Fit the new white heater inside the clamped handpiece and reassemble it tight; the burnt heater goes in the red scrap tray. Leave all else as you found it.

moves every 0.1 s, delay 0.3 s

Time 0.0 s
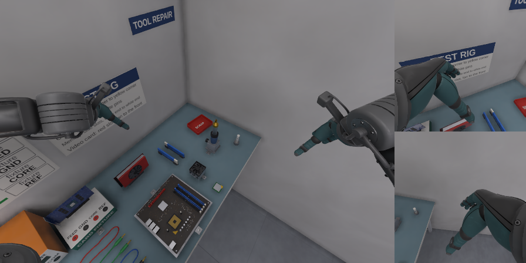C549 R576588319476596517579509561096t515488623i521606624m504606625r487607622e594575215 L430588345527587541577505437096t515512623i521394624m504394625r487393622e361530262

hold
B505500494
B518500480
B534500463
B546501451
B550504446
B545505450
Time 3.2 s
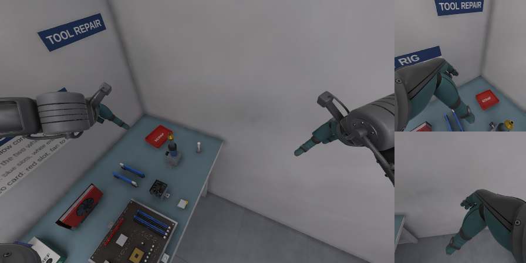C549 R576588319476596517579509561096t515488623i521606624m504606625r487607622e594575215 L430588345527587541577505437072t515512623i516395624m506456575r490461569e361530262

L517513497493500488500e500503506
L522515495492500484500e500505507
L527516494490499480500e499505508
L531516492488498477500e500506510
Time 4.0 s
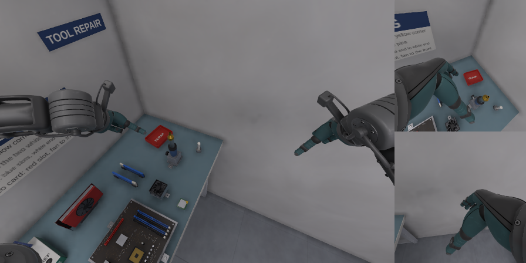C549 R576588319476596517579509561096t515488623i521606624m504606625r487607622e594575215 L445597342557578526573466441072t515512623i516394624m506456574r490460566e361533267

L542499495478487464500e501512515
L540494499476484462500e501514515
L537490505474481461500e501514515
L532486513472478460500e502516516
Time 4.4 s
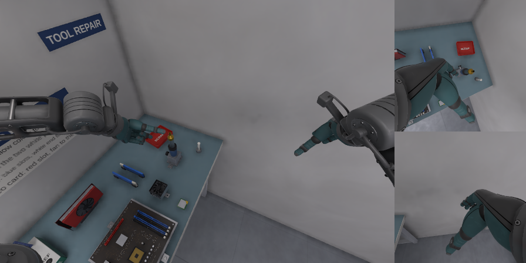C549 R576588319476596517579509561096t515488623i521606624m504606625r487607622e594575215 L464600337585549517552423463072t515512623i516394624m506456574r490460566e361537273

L525485522470474460500e502517516
L516487530469471460500e503519516
L510491534467470461500e503521516
L506493535465469460500e505522517
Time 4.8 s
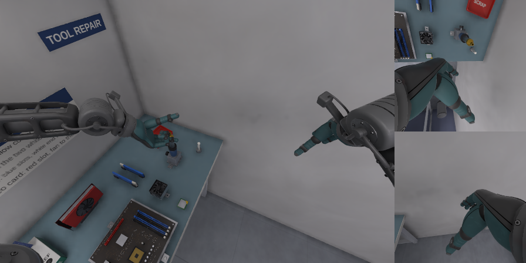C549 R576588319476596517579509561096t515488623i521606624m504606625r487607622e594575215 L480594340594504533503400506072t515512623i516394624m506456574r490460566e362543280

L506495531463470459500
L508495524461472457500
L510494516459474455500e508533518
L509494509459476453500e511533515
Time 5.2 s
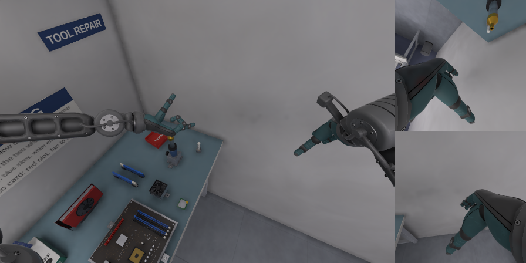C549 R576588319476596517579509561096t515488623i521606624m504606625r487607622e594575215 L484588358558483579431438537072t515512623i516394624m506456574r490460566e365555290

L505497506459478453500
L498502505460479453500
L492505505461478454500e507538504
L487511504463477456500e505542500
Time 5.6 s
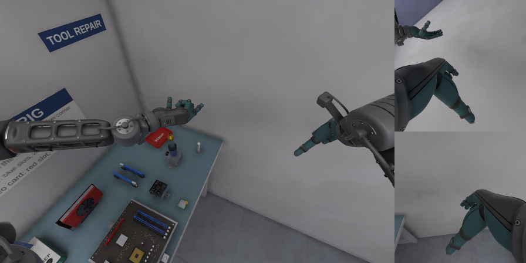C549 R576588319476596517579508561096t515488623i521606624m504606625r487607622e594576215 L487588365521514597403518518072t515512623i516394624m506456574r490460566e368570296

L481518502463475458500e505540497
L478519500466475460500e505536494
L475522498469475463500e504534491
L474524496472474466500e504531490
